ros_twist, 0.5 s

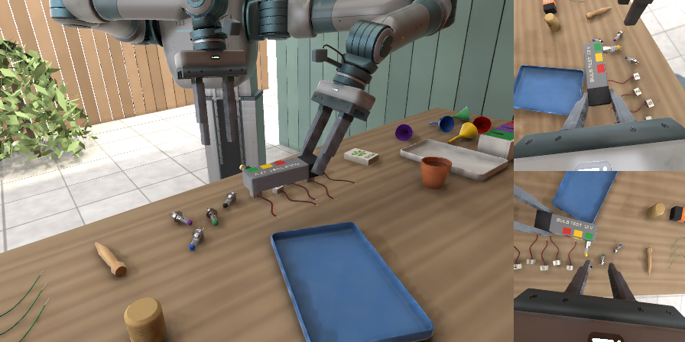R 596 224 185, 21 7 -98, 68 -73 9, 44. L 560 405 121, 31 -39 -87, -78 -63 0, 48. Camera 1232 487 416, -87 -26 -41, -26 96 -6

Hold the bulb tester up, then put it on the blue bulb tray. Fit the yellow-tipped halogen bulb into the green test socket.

right_twist: {linear: {x: -0.010, y: -0.218, z: 0.010}, angular: {x: 0.00, y: 0.00, z: 0.00}}
right_gripper: {position: 0.044}
left_twist: {linear: {x: 0.014, y: 0.001, z: -0.006}, angular: {x: 0.00, y: 0.00, z: -0.72}}
left_gripper: {position: 0.037}
